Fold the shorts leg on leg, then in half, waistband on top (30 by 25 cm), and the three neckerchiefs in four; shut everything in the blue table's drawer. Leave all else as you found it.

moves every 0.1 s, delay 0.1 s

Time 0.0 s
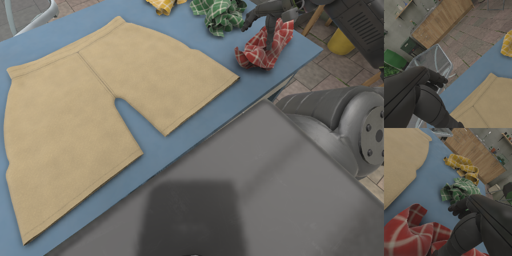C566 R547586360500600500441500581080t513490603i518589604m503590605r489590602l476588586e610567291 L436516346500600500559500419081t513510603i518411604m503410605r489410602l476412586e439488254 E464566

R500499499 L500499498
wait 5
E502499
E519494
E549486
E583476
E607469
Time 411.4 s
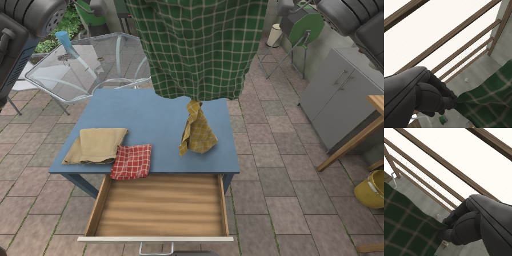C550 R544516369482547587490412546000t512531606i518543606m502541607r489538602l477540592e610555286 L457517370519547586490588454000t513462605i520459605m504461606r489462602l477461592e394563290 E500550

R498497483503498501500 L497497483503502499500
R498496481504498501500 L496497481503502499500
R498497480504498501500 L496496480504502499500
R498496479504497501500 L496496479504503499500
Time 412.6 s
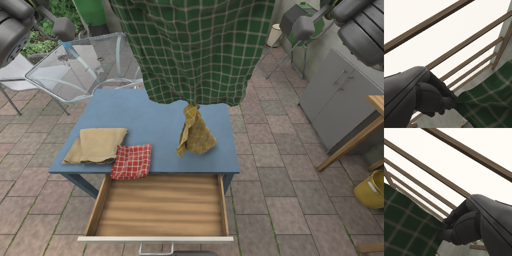C550 R542513351473534590490406532000t512531606i518543606m502541607r489538602l477540592e616559277 L453513352528534590490594468000t512462605i520459605m504461606r489462602l477461592e384566277 E500550

R499497486503498501500 L498497486503502499500e494499490
L499498490
R500499494
hold
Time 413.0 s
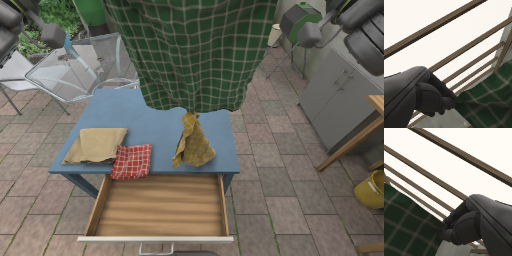C550 R541512348471531590490405529000t512531606i518543606m502541607r489538602l477540592e617559276 L452512348530531590490595471000t512462605i520459605m504461606r489462602l477461592e382566274 E500550

hold
hold
hold
hold
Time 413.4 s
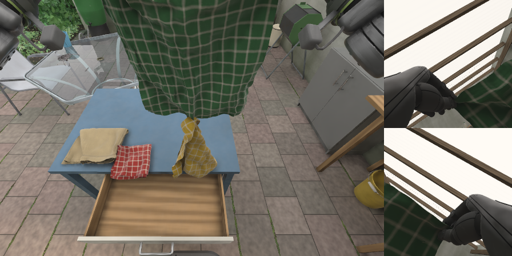C550 R541513347471531590490405529000t512531606i518543606m502541607r489538602l477540592e617559275 L452513348530531590490595471000t512462605i520459605m504461606r489462602l477461592e382566274 E500550

R501499498
R502499498
hold
hold
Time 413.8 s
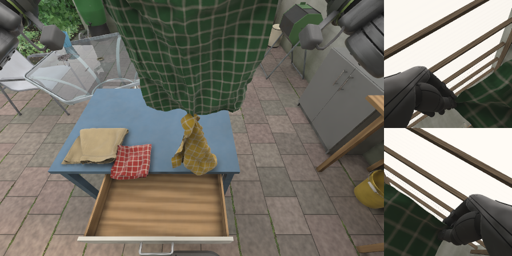C550 R541512347471531590490405529000t512531606i518543606m502541607r489538602l477540592e617559275 L452513348530531590490595471000t512462605i520459605m504461606r489462602l477461592e382566274 E500550

hold
hold
hold
hold
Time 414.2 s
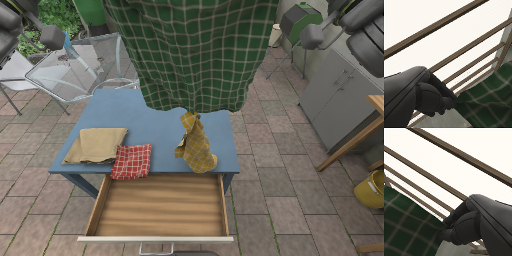C550 R542512347471531590490405529000t512531606i518543606m502541607r489538602l477540592e618559275 L452513348530531590490595471000t512462605i520459605m504461606r489462602l477461592e382566274 E500550

B495500500
B483499500
B468498500
B454498500
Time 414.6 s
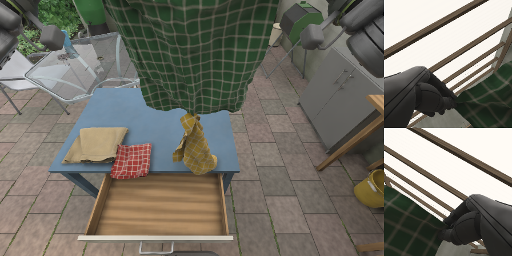C551 R542513347471532590490405530000t512531606i518543606m502541607r489538602l477540592e618558270 L452513347530531590490595470000t512462605i520459605m504461606r489462602l477461592e382565269 E500550

B445498500
B440498500
L499499498 B441497501
B446497501
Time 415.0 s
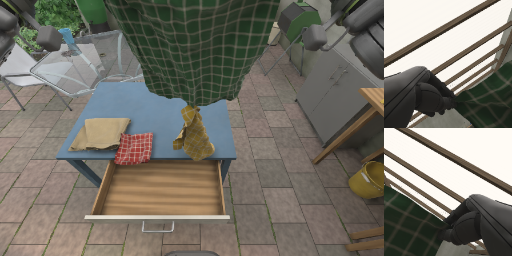C550 R542512346471530591490405529000t512531606i518543606m502541607r489538602l477540592e618559273 L452512347530530591490595471000t512462605i520459605m504461606r489462602l477461592e382566272 E500550

B455498500
B468499500
B483499500
hold
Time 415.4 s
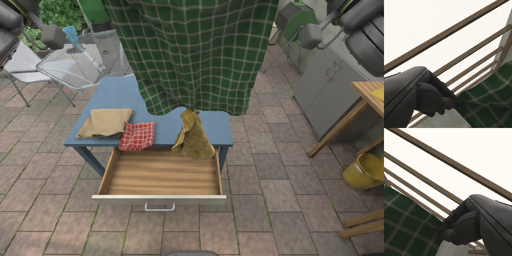C550 R542512348471531591490405529000t512531606i518543606m502541607r489538602l477540592e617559277 L452512348530530591490595471000t512462605i520459605m504461606r489462602l477461592e382566276 E500550

hold
hold
hold
hold
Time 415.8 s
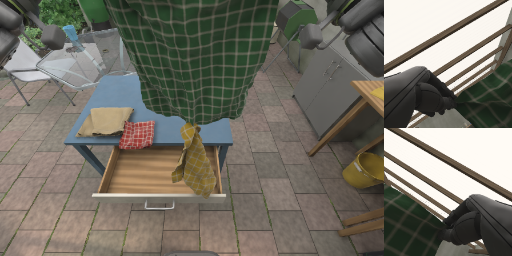C550 R542513348471531590490405530000t512531606i518543606m502541607r489538602l477540592e617559274 L452513348530531590490595470000t512462605i520459605m504461606r489462602l477461592e382566273 E500550

hold
hold
hold
hold
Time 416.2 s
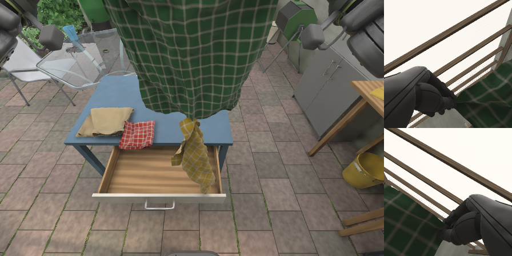C550 R542512347471531591490405529000t512531606i518543606m502541607r489538602l477540592e617559276 L452512348530530591490595471000t512462605i520459605m504461606r489462602l477461592e382566275 E500550

hold
R500499498 L500499498
hold
hold
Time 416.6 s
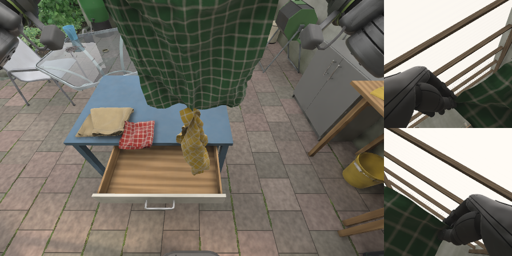C550 R542513347471531590490405530000t512531606i518543606m502541607r489538602l477540592e618559275 L452513348530531590490595471000t512462605i520459605m504461606r489462602l477461592e382566274 E500550

hold
hold
hold
hold
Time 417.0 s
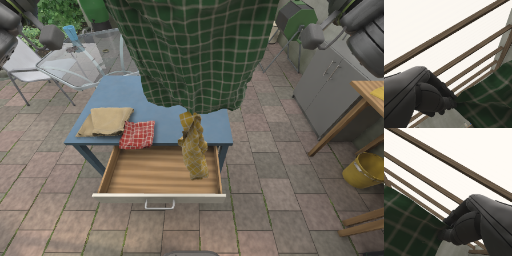C550 R542512347471531590490405529000t512531606i518543606m502541607r489538602l477540592e618559275 L452512348530531590490595471000t512462605i520459605m504461606r489462602l477461592e382566274 E500550

hold
hold
hold
hold
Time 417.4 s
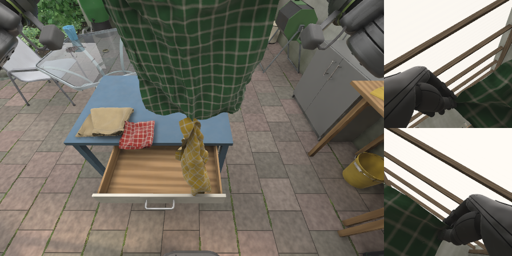C550 R542512347471531590490405529000t512531606i518543606m502541607r489538602l477540592e618559275 L452512348530531590490595471000t512462605i520459605m504461606r489462602l477461592e382566274 E500550

hold
hold
hold
hold
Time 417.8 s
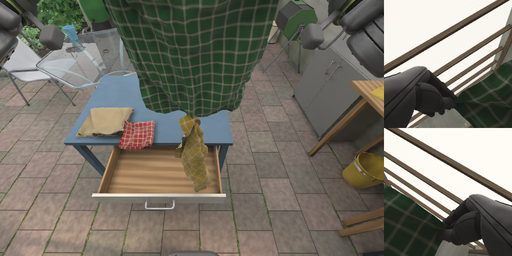C550 R542512347471531590490405529000t512531606i518543606m502541607r489538602l477540592e618559275 L452512348530531590490595471000t512462605i520459605m504461606r489462602l477461592e382566274 E500550

hold
hold
hold
hold
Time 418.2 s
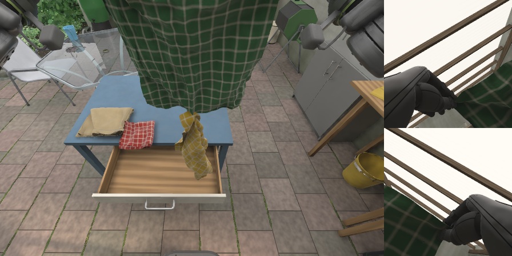C550 R542512347471531590490405529000t512531606i518543606m502541607r489538602l477540592e618559275 L452512348530531590490595471000t512462605i520459605m504461606r489462602l477461592e382566274 E500550

hold
hold
hold
hold
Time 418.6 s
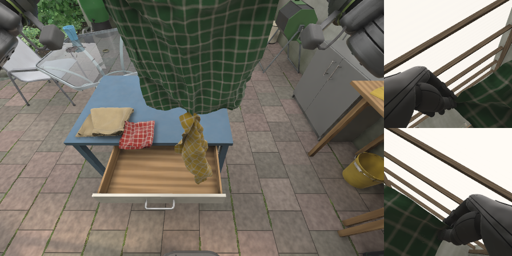C550 R542512347471531590490405529000t512531606i518543606m502541607r489538602l477540592e618559275 L452512348530531590490595471000t512462605i520459605m504461606r489462602l477461592e382566274 E500550

hold
hold
hold
hold
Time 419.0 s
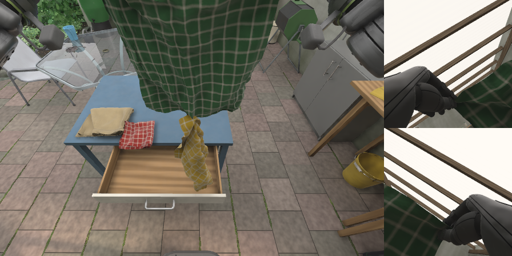C550 R542512347471531590490405529000t512531606i518543606m502541607r489538602l477540592e618559275 L452512348530531590490595471000t512462605i520459605m504461606r489462602l477461592e382566274 E500550

hold
hold
hold
hold
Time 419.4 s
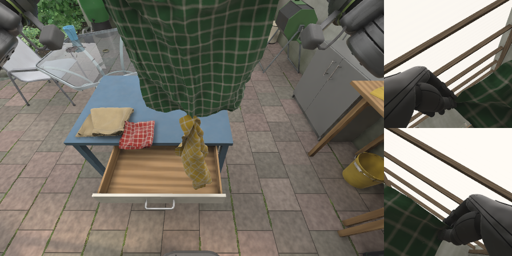C550 R542512347471531590490405529000t512531606i518543606m502541607r489538602l477540592e618559275 L452512348530531590490595471000t512462605i520459605m504461606r489462602l477461592e382566274 E500550

hold
hold
hold
hold
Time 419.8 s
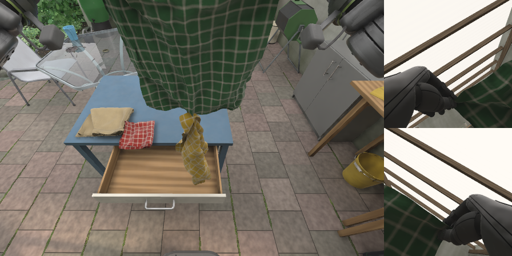C550 R542512347471531590490405529000t512531606i518543606m502541607r489538602l477540592e618559275 L452512348530531590490595471000t512462605i520459605m504461606r489462602l477461592e382566274 E500550

hold
hold
hold
R500504499 L500503498
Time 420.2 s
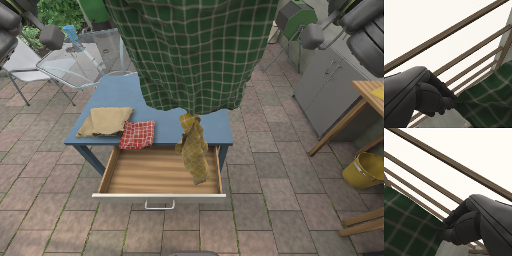C550 R542512347471531590490405529000t512531606i518543606m502541607r489538602l477540592e618559275 L452512348530531590490595471000t512462605i520459605m504461606r489462602l477461592e382566274 E500550

R500508499 L500508499
R500512500499500500500 L500512499499500500500
R500514500 L500515500499499501500
R500516501499501499500 L500516501
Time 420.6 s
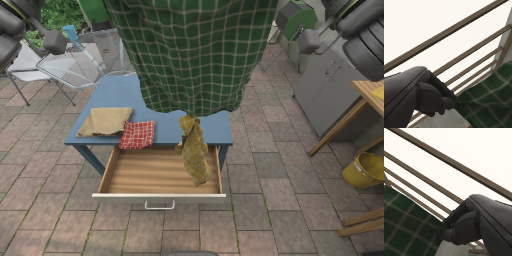C550 R542515347471531590490405530000t512531606i518543606m502541607r489538602l477540592e618561274 L452515348530531590490595470000t512462605i520459605m504461606r489462602l477461592e382567273 E500550

R499518501499501499500 L500518501499499501500
R499519503498501499500 L500519502498499500500
R499520503498501500500 L499520503
R500521504498501500500 L499520504498499500500
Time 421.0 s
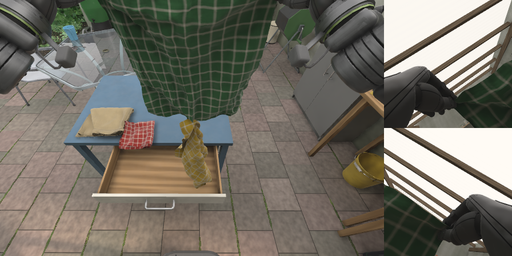C550 R541521349472533590490406531000t512531606i518543606m502541607r489538602l477540592e618563274 L452521349528533590490594469000t512462605i520459605m504461606r489462602l477461592e381571271 E500550

R500521505498501500500 L500521505498499501500
R500521507498501499500 L500521506498499501500
R500522509498501499500 L500522508498499501500
R500522511498502499500 L500521510498498501500
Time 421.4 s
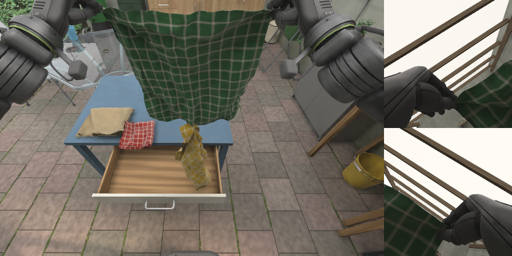C550 R541529351473535590490406534000t512531606i518543606m502541607r489538602l477540592e617567273 L452529351527535590490594467000t512462605i520459605m504461606r489462602l477461592e382574270 E500550

R499522513498502500500e495509504 L500522513498498501500
R499521515498502500500 L500521515498498501500
R500521516498502499500 L500521516498498500500
R500521516498502499500 L501521516498498500500
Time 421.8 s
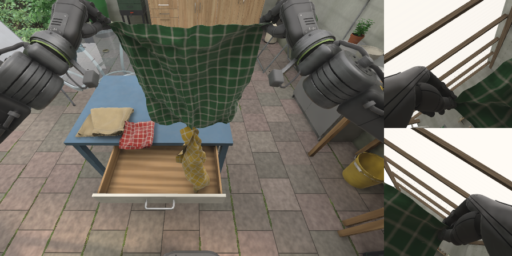C550 R541536356475537589490407536000t512531606i518543606m502541607r489538602l477540592e616570274 L452536356525537589490593464000t513462605i520459605m504461606r489462602l477461592e384578271 E500550

R500521516498502499500 L501522516498498500500e507510505
R500522515498502500500 L501522516498498501500e507509505
R500522515498502499500 L500522515498498501500e507509504
R499523513498501499500 L500522513497499501500e507511503
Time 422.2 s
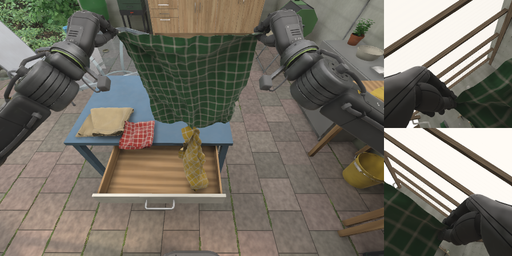C550 R541544362477540589490408539000t512531606i518543606m502541607r489538602l477540592e614574276 L452544362523540589490592462000t513462605i520459605m504461606r489462602l477461592e386582272 E500550

R500523512498501499500 L500523512e507512502
R500523511498501500500 L500523511498499501500
R500522510498501500500 L500522510498498500500
R500522510498501500500 L500522509498498500500
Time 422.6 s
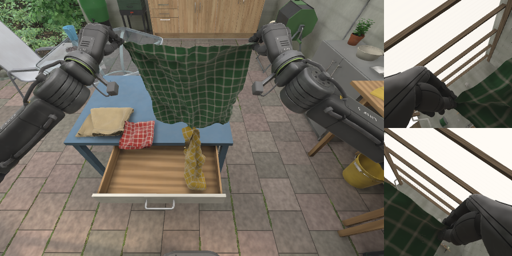C550 R541551366479542588490409541000t512531606i518543606m502541607r489538602l477540592e612578276 L452551366522542588490591459000t513462605i520459605m504461606r489462602l477461592e389586273 E500550

R500522509498501499500 L500522509498499500500
R500521508498501499500 L500521508498499501500
R500520507498501499500 L500520508498499501500
R500519507498501500500 L500518507498499501500
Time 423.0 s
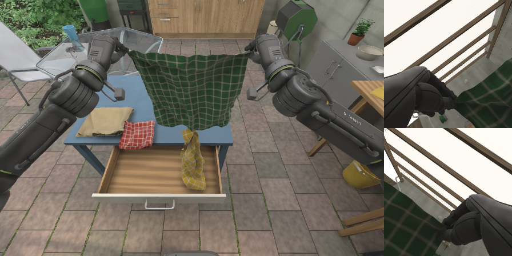C550 R541559370480544587490410543000t512531606i518543606m502541607r489538602l477540592e610582276 L452559370520544587490590457000t513462605i520459605m504461606r489462602l477461592e391589272 E500550

R500518506498501500500 L500518506
R500516506 L500517505498499500500
R500515505499501500500e496505501 L500515505
R500514504499501500500 L500513504499499500500
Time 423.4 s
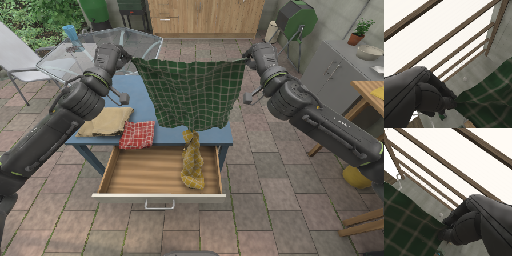C550 R541565372481546587490411545000t512531606i518543606m502541607r489538602l477540592e608584276 L452565372519546587490589455000t513462605i520459605m504461606r489462602l477461592e393592272 E500550

R500512503 L500512503
L500508501
hold
hold
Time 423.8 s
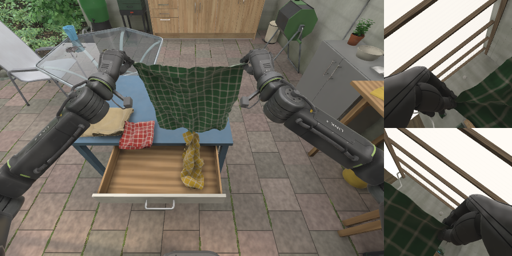C550 R541569374481547586490412546000t512531606i518543606m502541607r489538602l477540592e608586276 L452569374518547586490588454000t513462605i520459605m504461606r489462602l477461592e394594272 E500550

R500500498
hold
hold
hold
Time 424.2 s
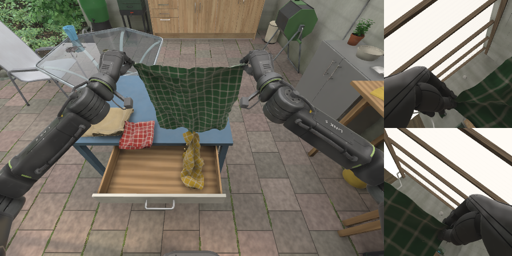C550 R541569373481547586490412546000t512531606i518543606m502541607r489538602l477540592e608586276 L452569374518547586490588454000t513462605i520459605m504461606r489462602l477461592e394595272 E500550

hold
L501499499
hold
hold
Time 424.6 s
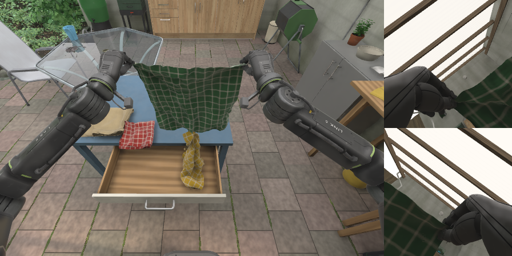C550 R541569373481547586491412546000t512531606i518543606m502541607r489538602l477540592e608586276 L452569374518547586490588454000t513462605i520459605m504461606r489462602l477461592e394595272 E500550

hold
hold
hold
hold
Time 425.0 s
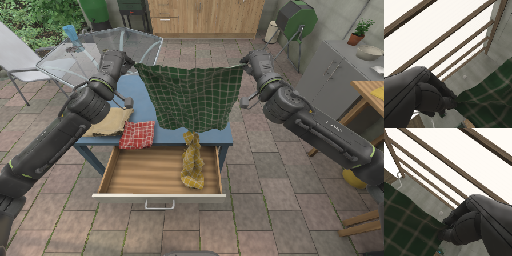C550 R541569373481547586491412546000t512531606i518543606m502541607r489538602l477540592e608586276 L452569374518547586490588454000t513462605i520459605m504461606r489462602l477461592e394595272 E500550

R500501499 L500501499
R500506499e500506502 L500506499e499505502
R500514499e500514502 L500514498e499512502
R500522499e500522501 L500522498e499521501
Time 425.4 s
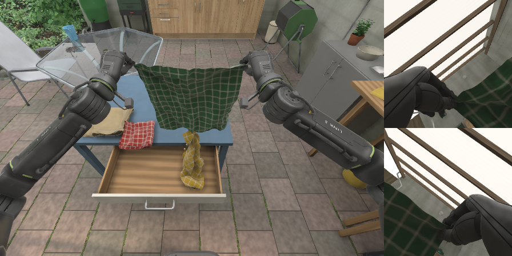C550 R541570374481547586490412546000t512531606i518543606m502541607r489538602l477540592e608586277 L452570374518547586490588454000t513462605i520459605m504461606r489462602l477461592e394594272 E500550

R500529499e499528500 L500529499e501527500
R500532498e498531499 L500532499e502530499
R500530498e498530500 L500530499e502530500
R500527498e499528501 L500528498e501529501
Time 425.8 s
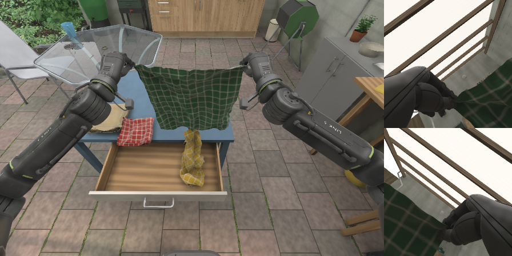C550 R541571374481547586491412546000t512531606i518543606m502541607r489538602l477540592e608586276 L452571374518547586490588454000t513462605i520459605m504461606r489462602l477461592e394595272 E500550

R500527498500500499500e499528501 L500528498e501529501
R500527499e499528501 L500528498e501528501
R500527499e499528501 L500527499e501528501
R500526499e499528501 L500525499e501527502
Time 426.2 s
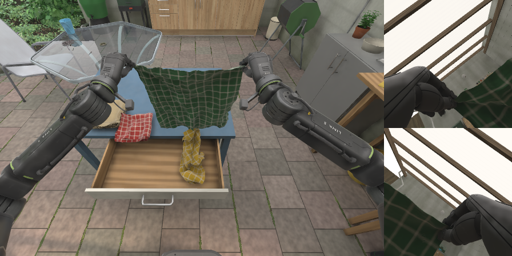C550 R541571374482547586490412546000t512531606i518543606m502541607r489538602l477540592e608586276 L452571374518547586490588454000t513462605i520459605m504461606r489462602l477461592e394595271 E500550

R500526498e499528501 L500526499e501527502
R500526498e499527501 L500525498e501527502
R500526499e499527501 L500526498e501527501
R500526499e499527501 L500526498e501527501
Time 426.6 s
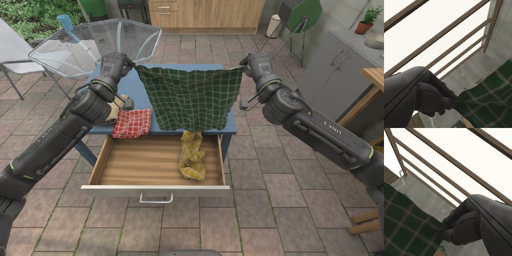C550 R541571374482547586490412546000t512531606i518543606m502541607r489538602l477540592e608586276 L452571374518547586490588454000t513462605i520459605m504461606r489462602l477461592e394595272 E500550

R500523499e500525502 L500523499e500525502
R500517499e500521503 L500518499e499521504
R501509499 Le499513503
hold
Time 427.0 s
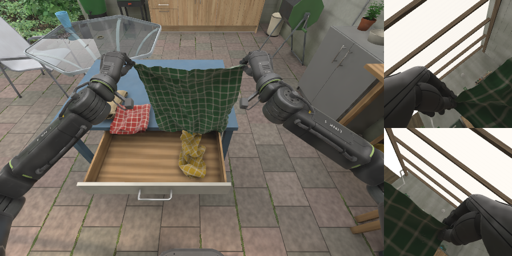C550 R541569374482547586490412546000t512531606i518543606m502541607r489538602l477540592e608585277 L452569374518547586490588454000t513462605i520459605m504461606r489462602l477461592e394594272 E500550

R500501498
hold
hold
R500500499
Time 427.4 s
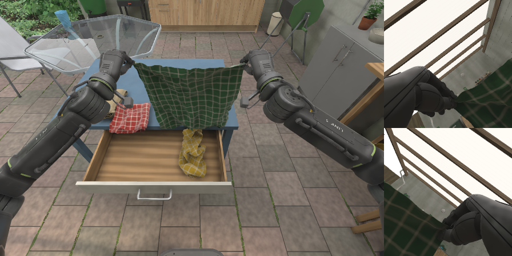C550 R541569374482547586490412546000t512531606i518543606m502541607r489538602l477540592e608585277 L452569374518547586490588454000t513462605i520459605m504461606r489462602l477461592e394594272 E500550

hold
hold
hold
hold
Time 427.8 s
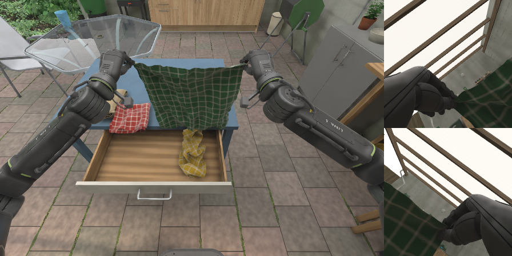C550 R541569374482547586490412546000t512531606i518543606m502541607r489538602l477540592e608585277 L452569374518547586490588454000t513462605i520459605m504461606r489462602l477461592e394594272 E500550

hold
hold
hold
hold
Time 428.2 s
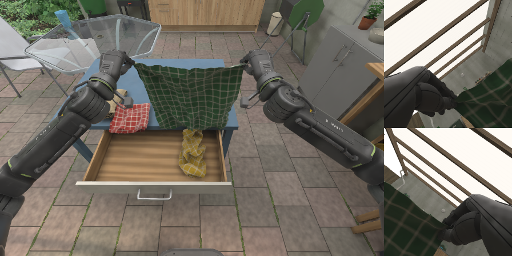C550 R541569374482547586490412546000t512531606i518543606m502541607r489538602l477540592e608585277 L452569374518547586490588454000t513462605i520459605m504461606r489462602l477461592e394594272 E500550

hold
hold
hold
hold
